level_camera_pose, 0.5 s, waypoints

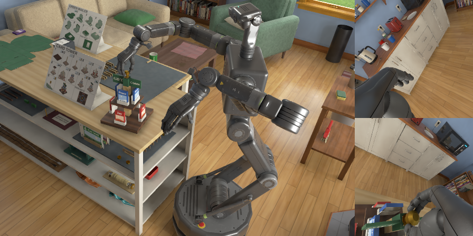R -211 875 1532, 0 100 0, -80 1 -60, 23, tips 14 28 124, 25 65 126, 7 68 125, -9 40 60, -21 40 54. L 54 768 972, 0 100 0, 89 0 45, 96, tips 15 12 123, 21 -106 124, 4 -106 125, -13 -107 122, -28 -104 102. Base. Camera 1183, 4 60 80, 100 -7 0
R447719633500600500420501440023t500500500i500500500m500500500r500500500l500500500 L514692493500600500589500545096t500500500i500500500m500500500r500500500l500500500 B500500500

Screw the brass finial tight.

R447719633501600500406501534008t502510497i499494499m499494499r499501497l500502497 L513692493500600500589500545096
